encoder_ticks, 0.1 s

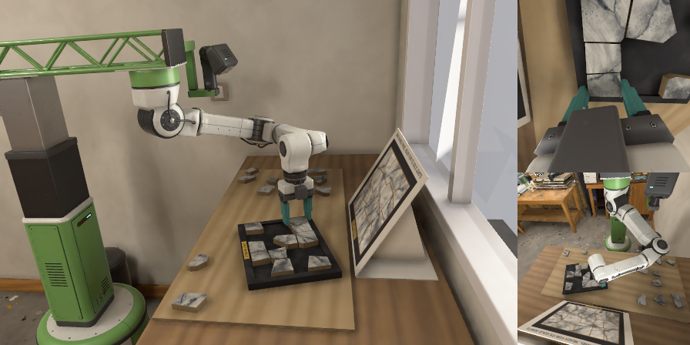R joints -49 72 89 110 -73 -96 2, 732 -57 46, 0 0 -100, -88 -47 0, 61. Torso joints 435. Base. Camera 809 -1149 605, -16 92 -35, 99 14 -7
1493,2872,3065,3296,1212,952,2071,61,435,0,0,2048

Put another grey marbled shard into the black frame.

1493,2871,3064,3294,1212,951,2066,77,435,0,0,2048
